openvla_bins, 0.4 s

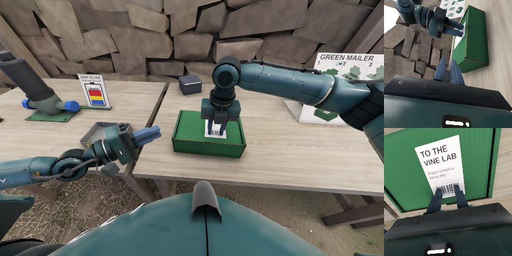R 84 11 457, 0 69 72, 99 7 -8, 30. L -111 12 395, 83 -36 42, -1 75 66, 14. Base. Head 4 45. Camera 1206, 0 -70 -71

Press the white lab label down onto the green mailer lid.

134 100 93 128 128 128 85 128 128 128 128 128 128 32 128 128 128 128 128
